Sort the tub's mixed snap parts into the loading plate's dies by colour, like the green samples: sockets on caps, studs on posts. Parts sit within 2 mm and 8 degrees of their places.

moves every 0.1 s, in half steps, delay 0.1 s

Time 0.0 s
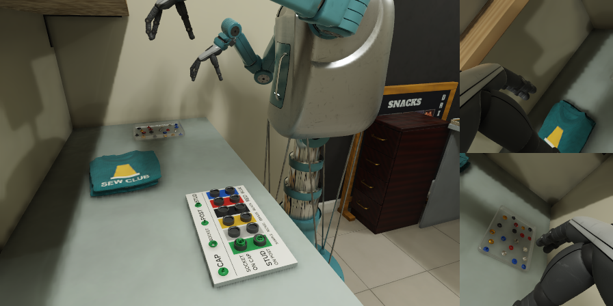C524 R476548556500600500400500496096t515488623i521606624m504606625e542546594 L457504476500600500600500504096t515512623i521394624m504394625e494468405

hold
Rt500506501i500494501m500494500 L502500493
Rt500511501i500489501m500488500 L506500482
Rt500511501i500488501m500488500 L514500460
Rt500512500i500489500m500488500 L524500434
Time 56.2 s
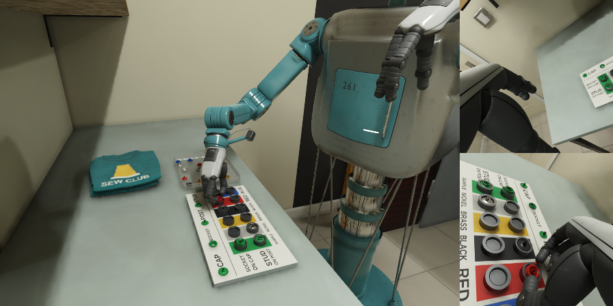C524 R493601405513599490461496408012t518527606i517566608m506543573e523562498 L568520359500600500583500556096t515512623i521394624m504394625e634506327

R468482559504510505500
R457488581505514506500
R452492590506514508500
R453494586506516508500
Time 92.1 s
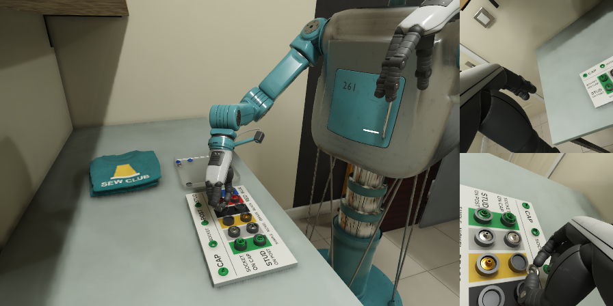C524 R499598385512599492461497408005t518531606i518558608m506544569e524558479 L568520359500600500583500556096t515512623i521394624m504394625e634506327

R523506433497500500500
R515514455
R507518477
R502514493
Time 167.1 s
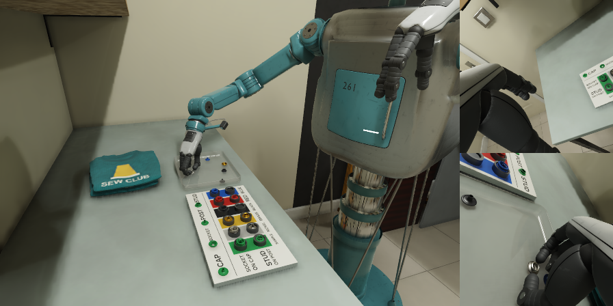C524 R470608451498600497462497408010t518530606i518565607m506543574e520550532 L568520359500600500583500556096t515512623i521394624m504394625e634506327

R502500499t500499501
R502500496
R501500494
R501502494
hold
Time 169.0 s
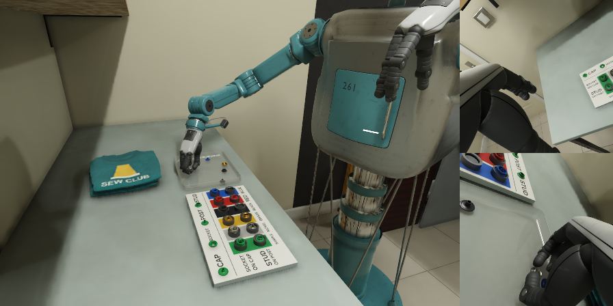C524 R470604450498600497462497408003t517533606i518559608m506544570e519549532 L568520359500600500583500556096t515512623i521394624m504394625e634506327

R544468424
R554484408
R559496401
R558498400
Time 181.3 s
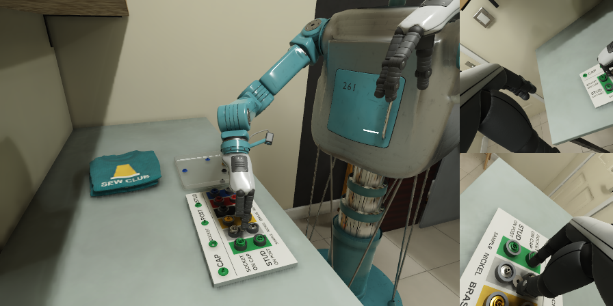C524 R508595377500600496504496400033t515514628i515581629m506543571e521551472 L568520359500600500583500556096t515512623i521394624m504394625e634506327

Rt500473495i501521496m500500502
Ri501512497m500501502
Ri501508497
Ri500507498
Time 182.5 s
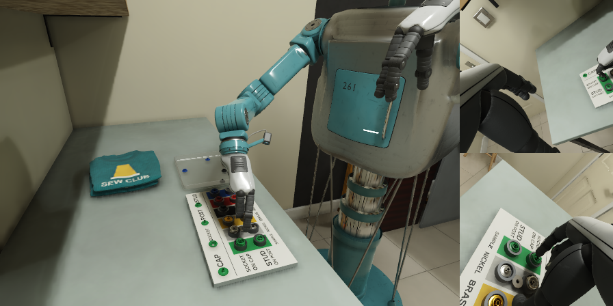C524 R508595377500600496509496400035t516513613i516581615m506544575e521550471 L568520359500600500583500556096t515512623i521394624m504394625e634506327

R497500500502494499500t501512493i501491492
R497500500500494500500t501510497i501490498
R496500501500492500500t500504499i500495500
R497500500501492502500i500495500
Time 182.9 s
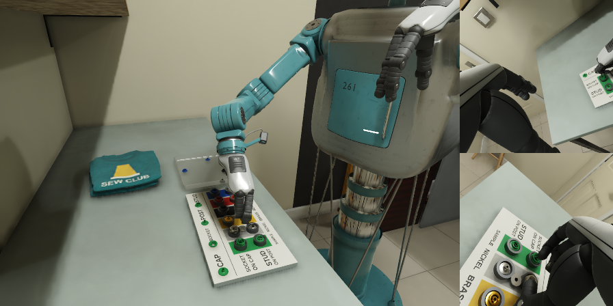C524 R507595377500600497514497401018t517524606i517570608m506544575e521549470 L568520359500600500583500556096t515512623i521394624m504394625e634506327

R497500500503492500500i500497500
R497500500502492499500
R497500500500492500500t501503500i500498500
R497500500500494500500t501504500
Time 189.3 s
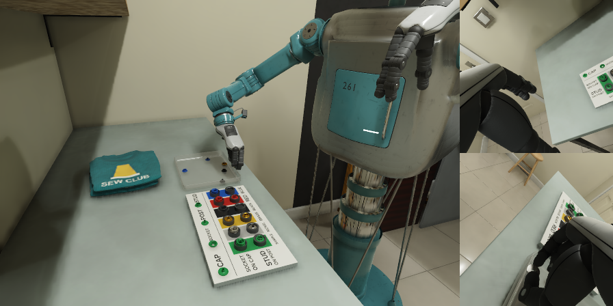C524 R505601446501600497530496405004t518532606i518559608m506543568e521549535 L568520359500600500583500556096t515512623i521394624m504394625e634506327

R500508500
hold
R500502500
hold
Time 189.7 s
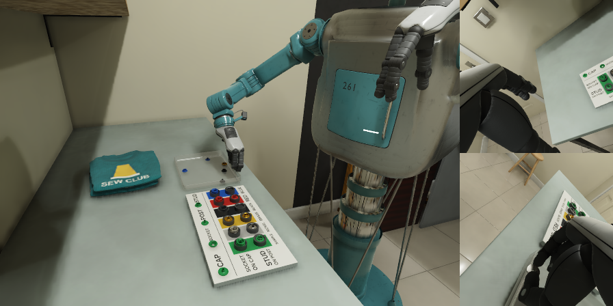C524 R505602446501600497530496405004t518532606i518559608m506543568e521549535 L568520359500600500583500556096t515512623i521394624m504394625e634506327

hold
Rt500501500i501498499
Rt500500501i500499500
Rt500499500i500501500
Rt500498500i499502500
Rt500497500i499504500
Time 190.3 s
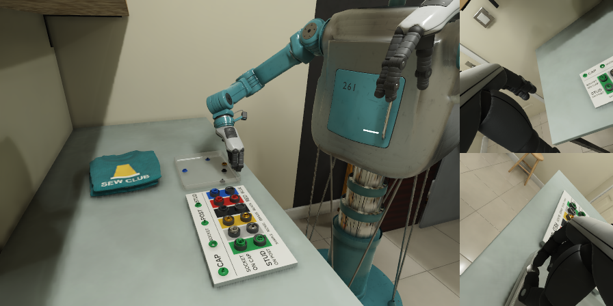C524 R505602446501600497530496405005t518532607i518560608m506543568e521549535 L568520359500600500583500556096t515512623i521394624m504394625e634506327

Rt499492500i499509499m500500502
Rt499494500m500500504
Rt499497500m500500505
hold
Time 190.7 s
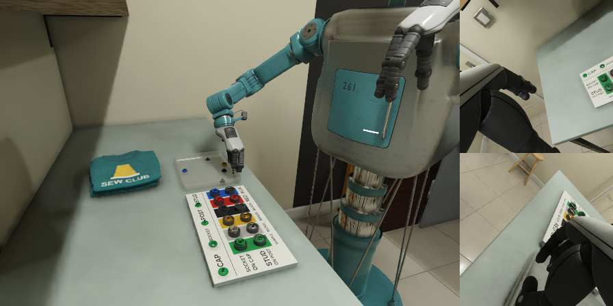C524 R505602446501600497530496405016t517525607i517568607m506543571e521549535 L568520359500600500583500556096t515512623i521394624m504394625e634506327

Rm500500502
hold
hold
R500496500
R500488500
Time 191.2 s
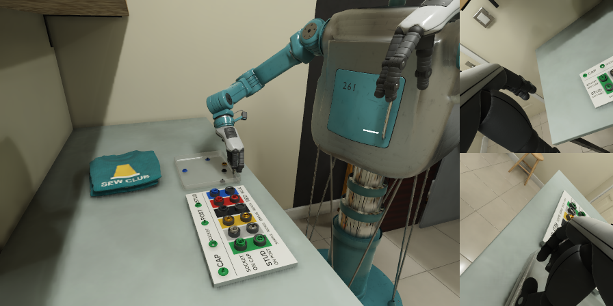C524 R505602446501600497530496405016t517525607i517569607m506543574e521549535 L568520359500600500583500556096t515512623i521394624m504394625e634506327

R500482500
R500484500
R499488498
hold
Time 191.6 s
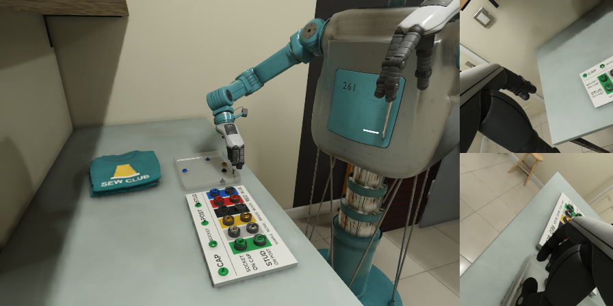C524 R505599446501600497530496405016t517525607i517569607m506543574e520548535 L568520359500600500583500556096t515512623i521394624m504394625e634506327

hold
hold
R501498502498510501500t499494500i499505500
R501496502497522502500t498490502i498511502
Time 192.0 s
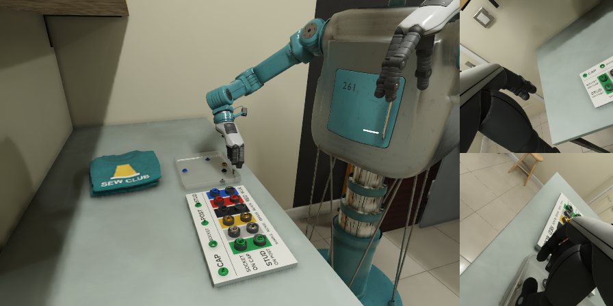C524 R505598446501600496528496404018t517524607i517570608m506543574e521548536 L568520359500600500583500556096t515512623i521394624m504394625e634506327

R501492502497530502500t497485510i498515511
R500490500496532501500t499486515i499514517
R500484500494532502500t501485514i500511513
R501480502493534503500t502491507
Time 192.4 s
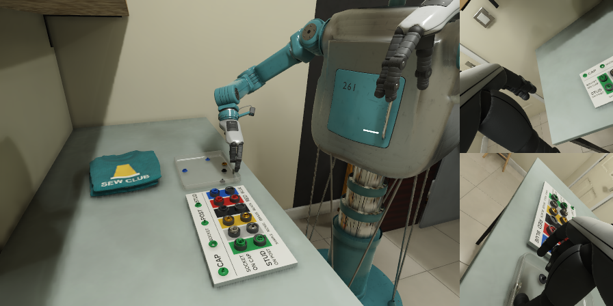C524 R505596446498600493506493400047t515505622i515590624m506543574e523547541 L568520359500600500583500556096t515512623i521394624m504394625e634506327

R501476502495536504500i500504501
R500470500494536502500t501498500
R496468501494538502500t499498500
R491468502494540502500
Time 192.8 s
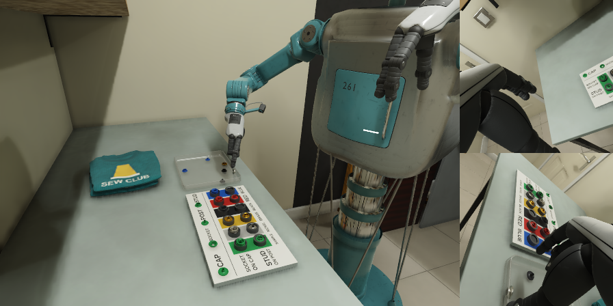C524 R504590446494599490480489403053t516500624i515593625m506543574e526547545 L568520359500600500583500556096t515512623i521394624m504394625e634506327

R482476499493540503500
R473486498493540503500
R472498500495540504500
R473504501495540504500
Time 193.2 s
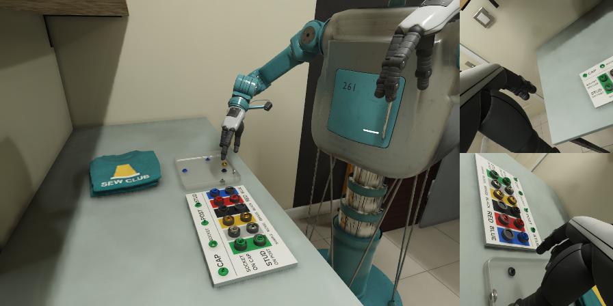C524 R499587446488599488453484413054t515499624i515594625m506543574e530552543 L568520359500600500583500556096t515512623i521394624m504394625e634506327

R476508499494540502500
R479512499494538502500
R484514500494538505500
R490516500495538504500
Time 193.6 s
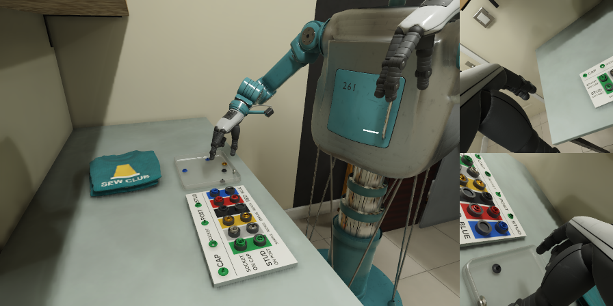C524 R495589446483598488431479431054t515499624i515594625m506543574e536561539 L568520359500600500583500556096t515512623i521394624m504394625e634506327

R494514499495536504500
R497512500495534504500
R500510500495534504500
R502510499495532504500
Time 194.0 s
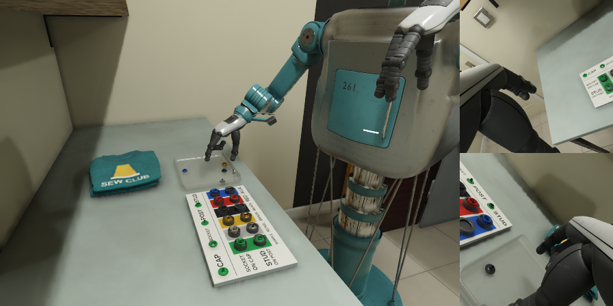C524 R494591446477597489416475452054t515499624i515594625m506543574e544569532 L568520359500600500583500556096t515512623i521394624m504394625e634506327

R502508499497530502500
R500504500497526502500
R500502500498516501500
hold
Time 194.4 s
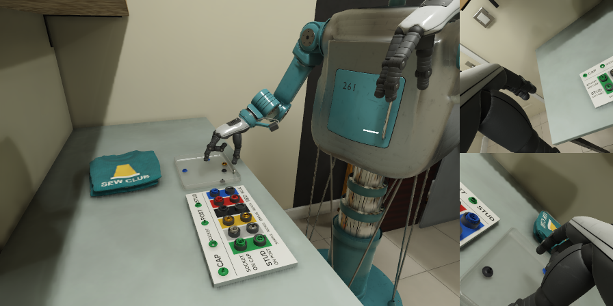C524 R494592446474596491409473468054t515499624i515594625m506543574e549574526 L568520359500600500583500556096t515512623i521394624m504394625e634506327

hold
R502508496
R504516492
R502518493
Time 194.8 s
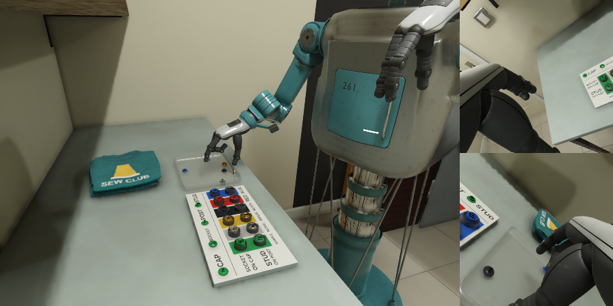C524 R494594445474596491409473468054t515499624i515594625m506543574e549574525 L568520359500600500583500556096t515512623i521394624m504394625e634506327

R500514497
R500508500
hold
hold
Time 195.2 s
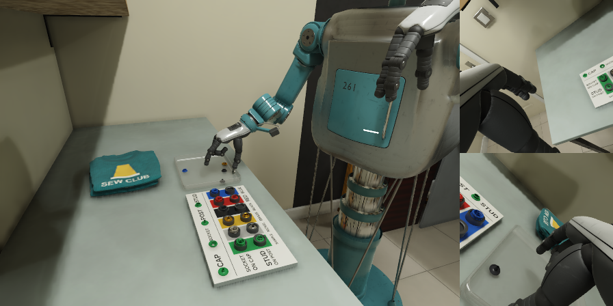C524 R494595444474596491409473468054t515500624i515594625m506543574e550574525 L568520359500600500583500556096t515512623i521394624m504394625e634506327

hold
R500502500
R498500501
R497500500
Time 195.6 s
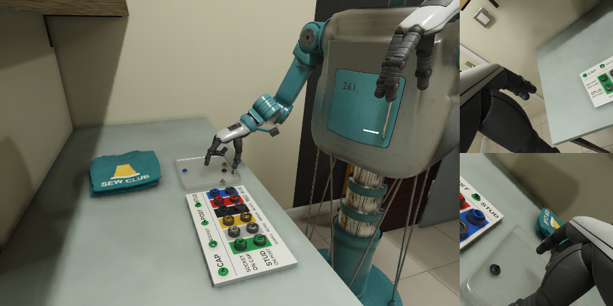C524 R494595444475596491409473468054t515500624i515594625m506543574e550574525 L568520359500600500583500556096t515512623i521394624m504394625e634506327

R494500499
R496502498
hold
R496502498
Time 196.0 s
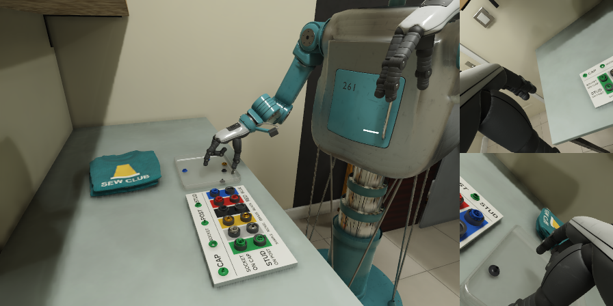C524 R493596444474596491409473468054t515499624i515594625m506543574e550574524 L568520359500600500583500556096t515512623i521394624m504394625e634506327

R494502499
R493502498
R492500496
R489500496
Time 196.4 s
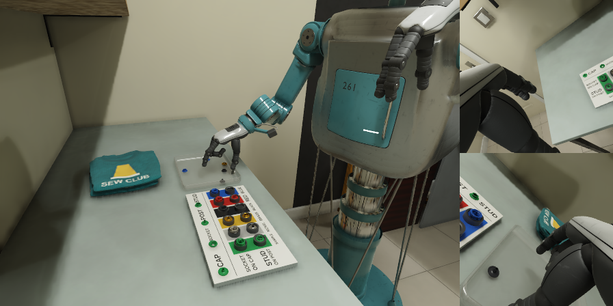C524 R492596444474596491409473468054t515499624i515594625m506543574e549574524 L568520359500600500583500556096t515512623i521394624m504394625e634506327

R489500496
R492496499
R494490499
R497482500
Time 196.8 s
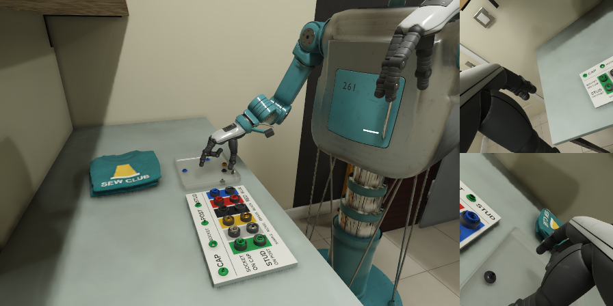C524 R490595443474596491409473468054t515499624i515594625m506543574e548574523 L568520359500600500583500556096t515512623i521394624m504394625e634506327

R500478500e487494500
R500484500
hold
hold
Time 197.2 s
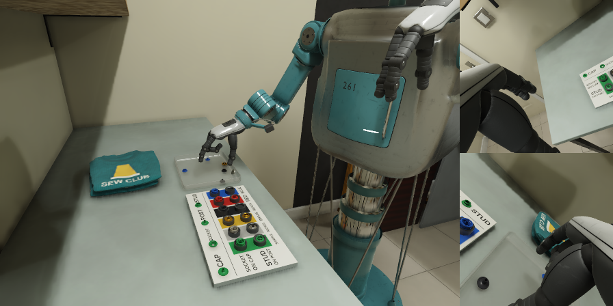C524 R490592443474596491409473468054t515499624i515594625m506543574e546573523 L568520359500600500583500556096t515512623i521394624m504394625e634506327

R500502497501500494500t500504500i500496500
R500502497504502489500t500507497i500491491
R499502496506502485500t500511491i500487485
R501502492505502483500t500513483i501489484
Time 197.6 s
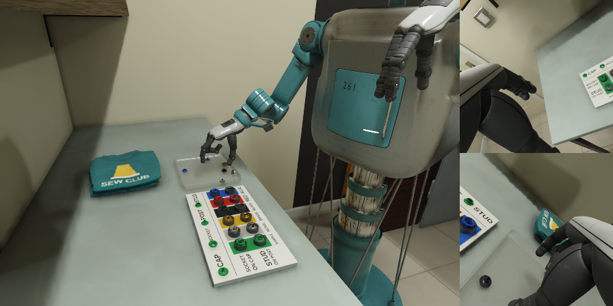C524 R490592443480598494407479469040t515507621i515582617m506543574e544573520 L568520359500600500583500556096t515512623i521394624m504394625e634506327

R503504490506502482500t501509486i502490491
R504506489506502482500t501510491i502490497
R507508487505502483500t501510497i501490499
R509510485504502486500t501511499i501488500
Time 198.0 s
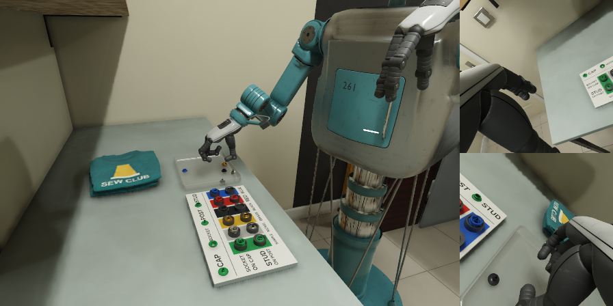C524 R492594441493600498405493469020t517521607i517569608m506543574e542574514 L568520359500600500583500556096t515512623i521394624m504394625e634506327

R507512487504502492500t501509500i501495500
R508514488i501495500
R507514489t500505500
R507514492t499496499
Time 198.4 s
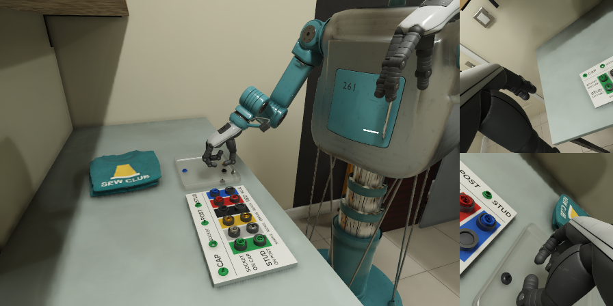C524 R493597438497600499405497470007t518530607i518562608m506543574e542574511 L568520359500600500583500556096t515512623i521394624m504394625e634506327

R503514495t500497499i500497499m500500498
R502512496t501502500i500499500m500500501
R502510499t501503500m500500501
R500508500t500504500i500501500
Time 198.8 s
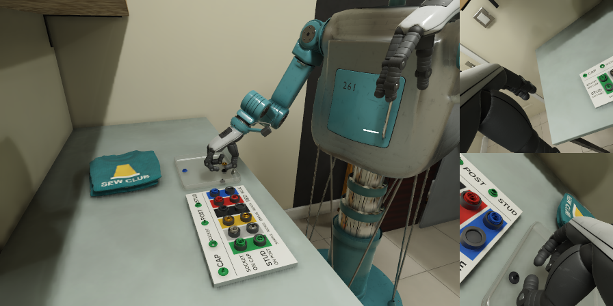C524 R494599437496600499405496470006t518531606i518560608m506543574e543575510 L568520359500600500583500556096t515512623i521394624m504394625e634506327

R500508500t500500499i500499499
R500506500t500501499i500498499m500500497
R500504500t499500500i499500500m500501500
R500502500t500502500i500499500m500500499
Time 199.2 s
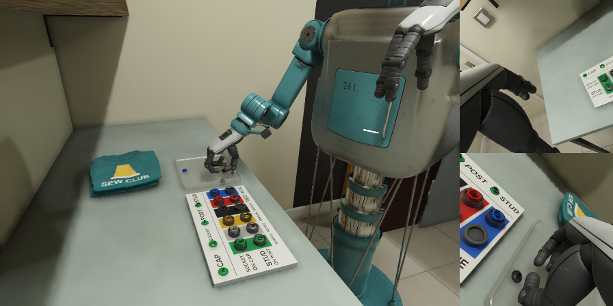C524 R494600437496600499405496470004t518532606i518559607m506543573e544575511 L568520359500600500583500556096t515512623i521394624m504394625e634506327

R500502500t500501501i500501501m500500502
hold
hold
hold
R501514494
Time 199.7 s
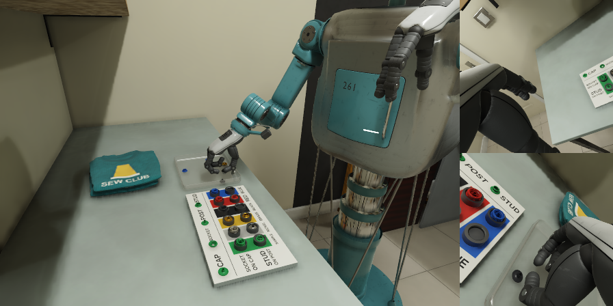C524 R494601437496600499405496470004t518533607i518560608m506543574e544575511 L568520359500600500583500556096t515512623i521394624m504394625e634506327

R503526490
R504530492
R502524496
R502514499
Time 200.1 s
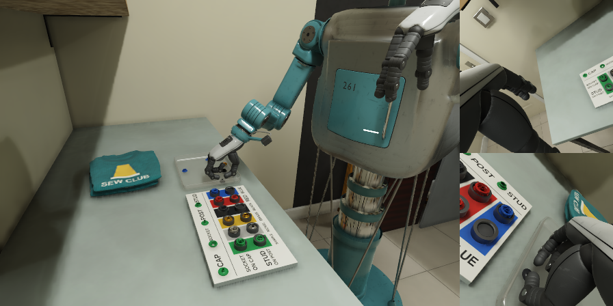C524 R494606436497600499405497470004t518533607i518560608m506543574e545576510 L568520359500600500583500556096t515512623i521394624m504394625e634506327

R500504500
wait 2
Rt500505500i500495500
hold
Ri501495500
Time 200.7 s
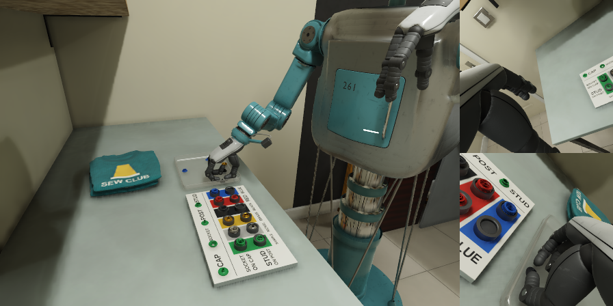C524 R494606436496600499405496470001t518535607i518558608m506543574e546576510 L568520359500600500583500556096t515512623i521394624m504394625e634506327

Ri501495500
Rt500501500i501495500
Rt500502500
R500494500t500499499i500499499
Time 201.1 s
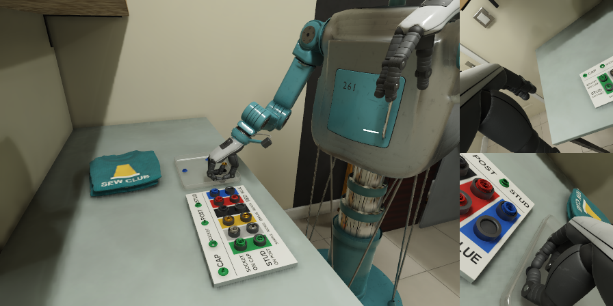C524 R494606436496600499405496470000t518537607i519553609m506543574e546576510 L568520359500600500583500556096t515512623i521394624m504394625e634506327

R500484500499500498500t500500498i500498498m500500498
R503466490499496498500m500500497
R507450477500490500500t500503499i500497499m500500497
R514450450500484500500m500500497
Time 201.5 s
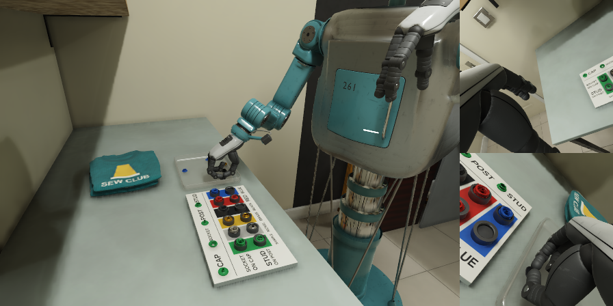C524 R495601435497600499405497468000t517536606i519552608m506543572e543575508 L568520359500600500583500556096t515512623i521394624m504394625e634506327

R524470422500478500500m500500497e478492443
R531488404500474500500e483492434
R531496398500474500500e485490433
R529498402498472501500e472478443
